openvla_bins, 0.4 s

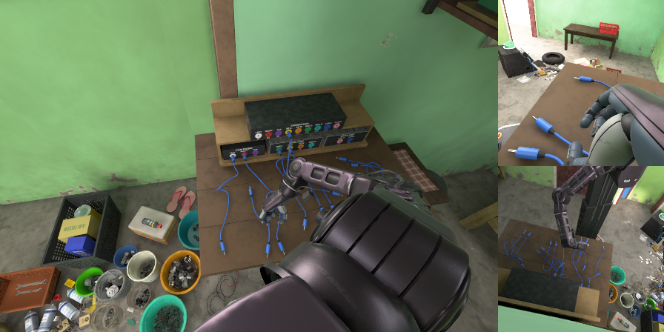R 80 189 719, 8 93 35, -99 10 -3, 10, tips 14 23 91, 14 56 92, 5 37 63, -8 34 56, -18 33 50. Base. Head -41 54. Camera 744, 0 -59 -81

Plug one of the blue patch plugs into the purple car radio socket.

131 144 134 128 104 104 32 128 128 128 128 128 128 128 128 128 128 128 128 128 128 128 128 128 128 128 128
